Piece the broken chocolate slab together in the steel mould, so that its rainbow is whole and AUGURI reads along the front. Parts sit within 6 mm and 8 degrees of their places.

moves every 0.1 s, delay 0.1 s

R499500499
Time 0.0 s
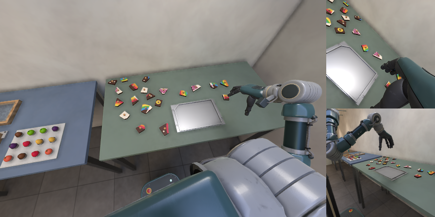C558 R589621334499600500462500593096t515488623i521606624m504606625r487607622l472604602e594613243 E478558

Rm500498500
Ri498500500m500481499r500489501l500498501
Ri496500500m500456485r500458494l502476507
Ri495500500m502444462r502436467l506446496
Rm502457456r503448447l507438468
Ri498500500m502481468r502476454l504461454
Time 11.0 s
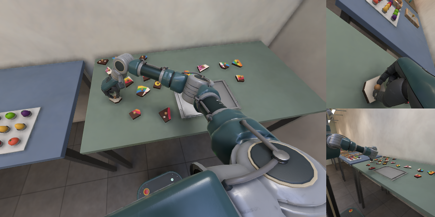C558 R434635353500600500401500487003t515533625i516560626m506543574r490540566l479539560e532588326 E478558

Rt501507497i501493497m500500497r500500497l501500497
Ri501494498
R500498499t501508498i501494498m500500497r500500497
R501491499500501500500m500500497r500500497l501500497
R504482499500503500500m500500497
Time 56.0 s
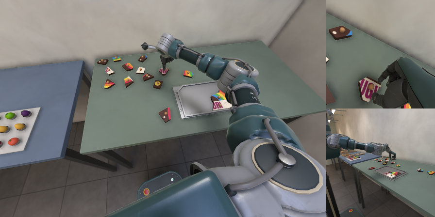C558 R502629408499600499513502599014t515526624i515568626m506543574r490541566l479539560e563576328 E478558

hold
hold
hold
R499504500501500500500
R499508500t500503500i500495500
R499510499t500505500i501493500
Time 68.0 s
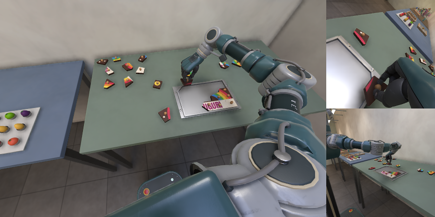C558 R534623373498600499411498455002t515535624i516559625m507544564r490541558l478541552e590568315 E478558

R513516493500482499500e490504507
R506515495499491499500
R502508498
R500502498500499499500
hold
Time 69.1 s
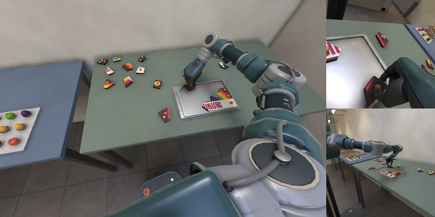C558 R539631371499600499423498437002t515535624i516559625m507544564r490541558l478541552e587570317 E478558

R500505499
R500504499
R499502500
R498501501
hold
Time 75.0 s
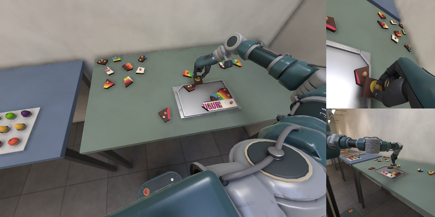C558 R552623379499600499403499524003t515534625i516558626m507545565r490542557l478541552e605562301 E478558

R563503496500491500500
R553506497500492500500
R536513497500494499500
R520516498
R507513498500498499500
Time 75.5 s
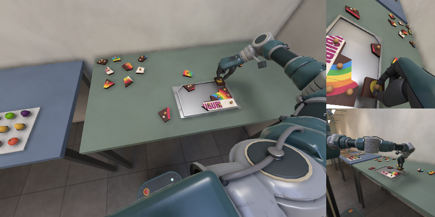C558 R581626378498600499401498510003t515534625i516558626m507545565r490542557l478541552e606561300 E478558

R501507498
hold
hold
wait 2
R499498499
hold
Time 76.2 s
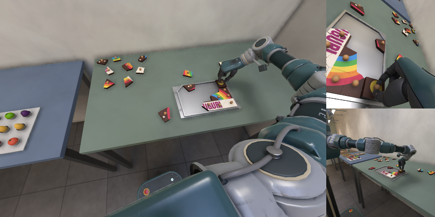C558 R583630378498600499400499509003t515534625i516558626m507545565r490542557l478541552e605563301 E478558

R499498499
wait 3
R499499498500501500500
R499498498500502501500
R499499499499502502500
R499502499
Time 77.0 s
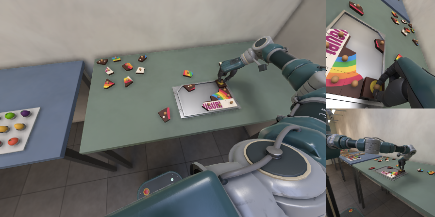C558 R583629378498600499401498510003t515534625i516558626m507545565r490542557l478541552e605562301 E478558

R499504499
R499505498
R499504498
R500504499
R501503499
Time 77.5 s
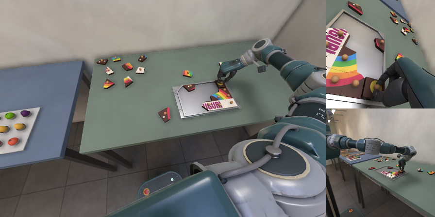C558 R583631378497600498401497511003t515534625i516558626m507545565r490542557l478541552e604564302 E478558

R501502499
R501500499
hold
hold
hold
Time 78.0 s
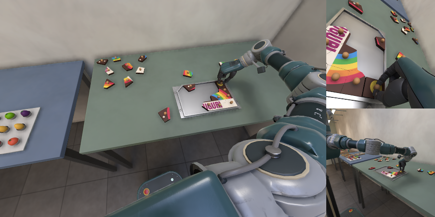C558 R584633379497600498401497511003t515534625i516558626m507545565r490542557l478541552e603564302 E478558

Rt501504499i501496499
R499498498t500499500i500499500
Ri500501500
R499497498t500498500i500502500
R499493498t500498500i500502500
R499489498t500497500i499503500
R495485496t500493499i499508499m500500502r500500502l500499502
R488482492501499500500t500496499m500501504r500500504l500500503
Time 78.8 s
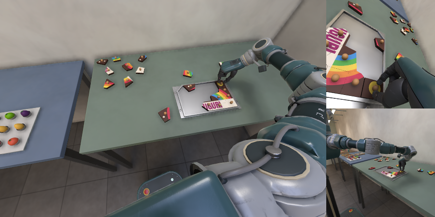C558 R584630379497600498401497511007t515530625i516561626m507545565r490542557l478541552e604563302 E478558

R472484482501498500500t500497500m500499506r500499503l500499504
R457490472500496499500i500502500m500500504
R446495466500495499500r500500502
R442498464500495500500m499500502r500500502l500500502
R440499463500496500500
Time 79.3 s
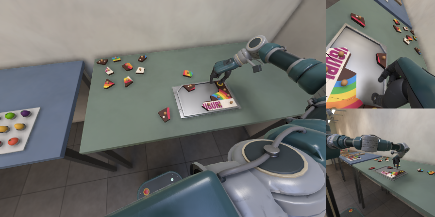C558 R569625369498600499400498506016t515526625i515568625m507545570r490541561l478540556e610557295 E478558

R440500463500496500500t500501500m500500502r500500502
R440499463500495500500m500500502r500500502l500500501
R441499464500495500500
R441499464500495500500r500500502
R441500463500495500500m500499501r500499502l501499501e493506512
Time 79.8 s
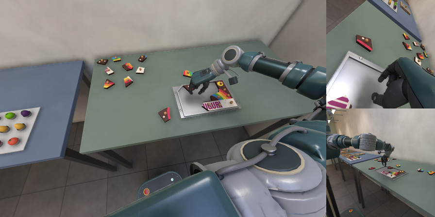C558 R539624351499600499400499498015t515526625i515568625m506544573r490541564l478540558e611556293 E478558

R441500463500495500500e489510516
R442500465501496500500l501499501e486513519
R449505468500496500500
R458508474500497500500
R472511482500498500500
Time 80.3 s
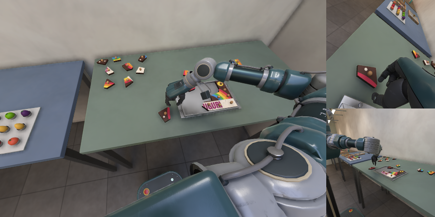C558 R513625335500600499400500491014t515527625i515568625m506543574r490540566l479539559e605563301 E478558

R484512489
R494508495
hold
R499500499
hold
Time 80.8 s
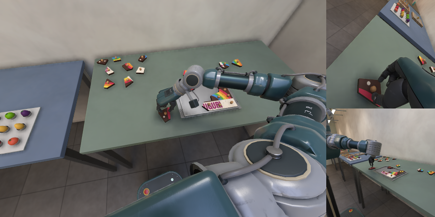C558 R503630329500600499401500488014t515527625i515568625m506543574r490540566l479539560e601567305 E478558

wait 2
R500504498
R500508498t500504500i500497500
R500511498t500506500i500495500
R499509499i500495500
R499507499t500506500i500495500
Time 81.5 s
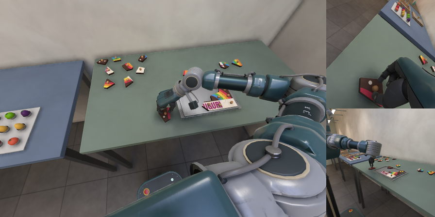C558 R503632328500600499401500488010t515529625i515566626m506543574r490540566l479539560e601568305 E478558

R499504499t500505500i500495500
Rt500505500i501494500
Rt500501500
Rt501505498i501495498r500500499l500500499
R500500499t501508497i501493497m500500497r500500497l500500497
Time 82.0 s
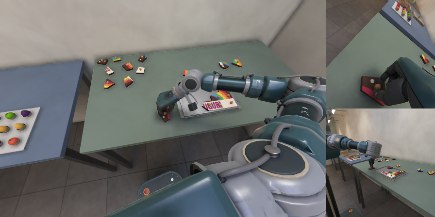C558 R503634328500600499401500488002t515534625i516560626m506543574r490540566l479539560e600569305 E478558

hold
Rt501510498i501492498m500500497r500500497
Rt500509498m500500497r500500497l501501498
R500494499m500500497l501501498
R502486500500502500500m500500497r500500497l501501498
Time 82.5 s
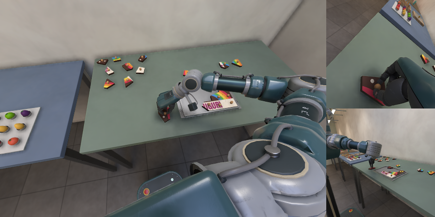C558 R503635328500600499401500488001t515536625i516560626m506543570r491540562l479539556e601569305 E478558

R510476506500508501500m500500497r500500497l500500498
R522470513500518500500
R533473521500527500500t501508497m500500497r499501498l500501498
R539485525500534500500
R542494528500537500500
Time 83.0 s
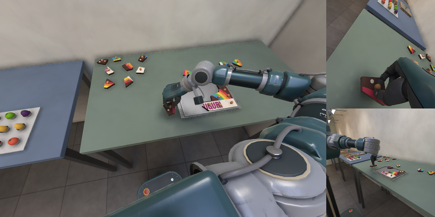C558 R511624334499600499401499510001t515536625i516560626m507544566r491540559l479540553e607561299 E478558

R544499529500537500500
R544499529500537500500m500501499r500502499
R544500528500537500500
R543499528501538500500
R544500529500538500500
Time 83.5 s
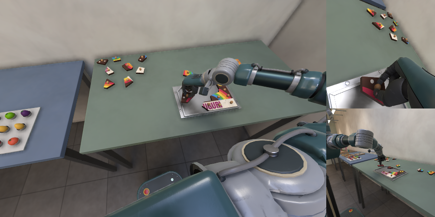C558 R533623349498600499427500568001t515536624i516560626m507544564r490542558l479541552e615550286 E478558

R544499529500538500500
R544499529500538500500
R543499528501537500500
R543499528501537500500
R539502526500534500500
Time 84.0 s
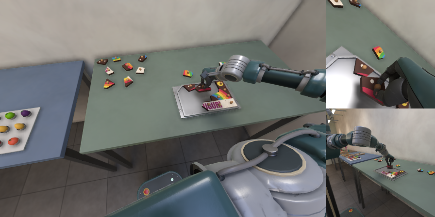C558 R556623365498600500484500599002t515536624i516560626m507545564r490542557l479541552e616548284 E478558

R533507522500529500500
R523512515500521500500
R512516508500512499500
R504513502500505499500t502508498
R500507499
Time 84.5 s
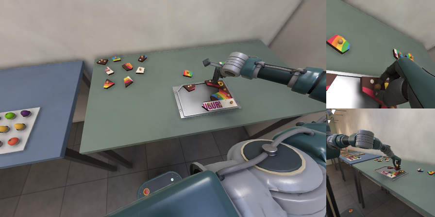C558 R570627375498600501528500596002t515536624i516560626m507545564r490542557l479541552e614552288 E478558

hold
hold
R500499499501500500500
R500499499503501499500
R500499499505501499500
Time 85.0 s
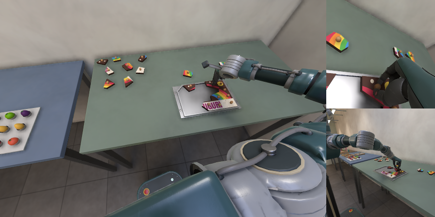C558 R571629375498600502529499596002t516535624i516560626m507545564r490542557l479541552e614553289 E478558

R499501498
R499504498
R499505499
R499505500
R500504500
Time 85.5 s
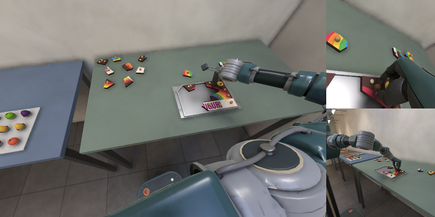C558 R571631375499600505529495595002t516536624i516560626m507545564r490542557l479541552e614553288 E478558

R501504500
R502502501
R502501501
hold
hold
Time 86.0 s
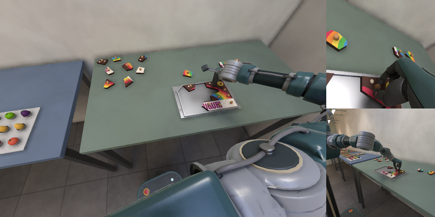C558 R572633376499600505529495595002t516535624i516560626m507545564r490542557l479541552e613554289 E478558

hold
R499499499501499500500
R500499499502498501500
R500500499502497501500
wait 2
R500499499t501506499i501493498
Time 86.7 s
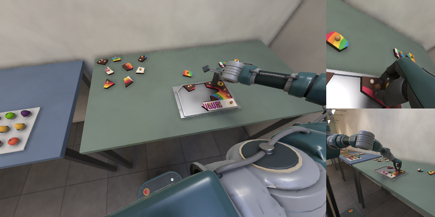C558 R572633377498600507527494596002t516536624i516560626m507545564r490542557l479541552e614553288 E478558

Rt500502499i500498499
R500498499t500499500i500501500
R499497499t500499500
R499494499500500500500t500498500i500502500
R499490499t500498500i500503500
R500487499t500494500i499505500m500500502r500499501l500500501
